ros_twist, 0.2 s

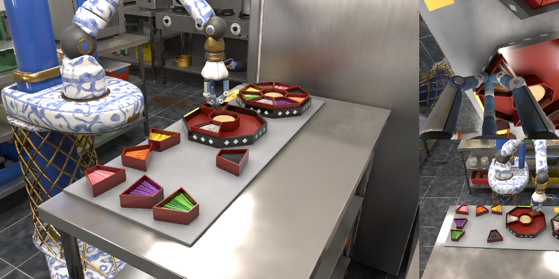R 423 241 62, 2 -1 -100, 71 -70 2, 0, tips 0 -10 145, 6 4 145, -5 4 145. Base. Camera 1044 -851 549, -45 77 -45, 86 51 0

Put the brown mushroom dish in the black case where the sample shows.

twist: {linear: {x: 0.000, y: 0.001, z: 0.002}, angular: {x: 0.00, y: 0.00, z: 0.00}}
gripper: {position: 0.002}
thumb: {thumb_x: 0.000, thumb_y: -0.050, thumb_z: 0.023}
index: {index_x: 0.060, index_y: 0.031, index_z: 0.036}
middle: {middle_x: -0.061, middle_y: 0.034, middle_z: 0.039}
cmd_vel: {linear: {x: 0.000, y: 0.000}, angular: {z: 0.00}}
